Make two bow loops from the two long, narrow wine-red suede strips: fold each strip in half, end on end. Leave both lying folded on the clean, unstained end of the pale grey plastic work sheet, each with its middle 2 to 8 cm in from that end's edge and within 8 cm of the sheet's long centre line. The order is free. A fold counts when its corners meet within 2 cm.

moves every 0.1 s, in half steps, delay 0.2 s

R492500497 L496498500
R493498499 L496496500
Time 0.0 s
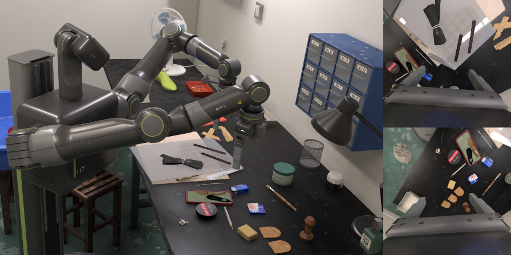C526 R553663540500600500547500588110e485635530 L545682642500600500547500588110e491617691

R491492500e501494502 L496490502e501492497
R490484498e504498496 L495484503e502486499
R492480497e502484499 L496478500e501476497
R493474499e499470503 L496472500e502468495
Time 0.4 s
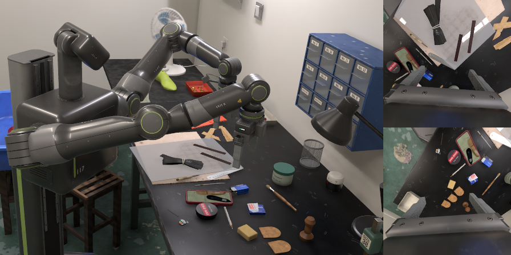C526 R553661540500600500547500588110e485633530 L545680642500600500547500588110e491615691

R491466500e499464503 L494464501e502462495
R491460500e499458503 L494458501e500456496
R492456497e496444506 L496452500e500452496
R492450497e490430512 L496446502e499450494
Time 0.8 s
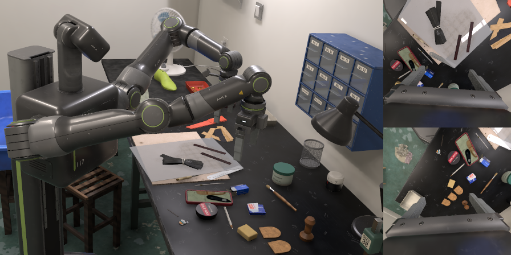C526 R553653540500600500547500588110e485625530 L545673642500600500547500588110e491608691

R491448500e491432509 L496446502e499450494
R491452500e497448504 L494452501e500450496
R492454497e500456500 L496454500e502450495
R492454497e498454501 L496454500e502450495
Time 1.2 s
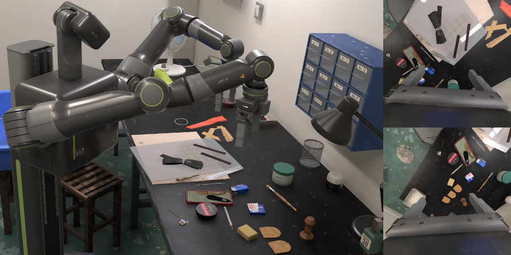C526 R553641541500600500547500588110e484611532 L545661642500600500547500588110e491597690

R492456497e501456502 L496454500e502452495
R490454498e499454503 L496452500e500452496
R490454498e499454503 L496452500e500452496
R490454498e500456500 L494452501e500452496
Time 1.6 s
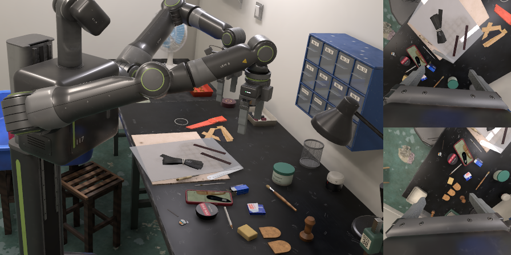C526 R553632540500600500547500588110e483601532 L545652642500600500547500588110e491587690

R492456497e500458500 L494454501e502452495
R492456497e500456500 L496454502e502450495
R490458498e502462499 L496456502e502452495
R490458498e502462499 L496454500e502452495
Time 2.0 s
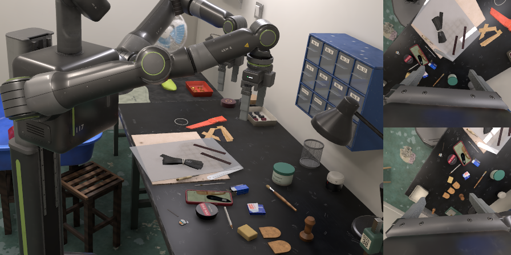C526 R553622540500600500547500588110e483591532 L545642642500600500547500588110e491577690

R491456500e501458502 L494454501e500452496
R491454500e499454503 L494452501e500450496
R490454498e499454503 L494452501e500450496
R490454498e499454503 L494452501e502450495
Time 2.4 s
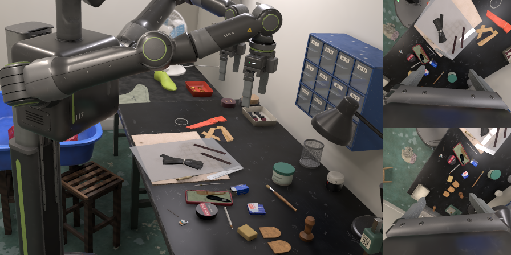C526 R553611540500600500547500588110e483581532 L545630642500600500547500588110e491567690

R490454498e500456500 L496452500e502450495
R490456498e500458500 L496454500e502450495
R490458498e500460500 L496454500e502452495
R490458498e502460499 L494456501e502452495
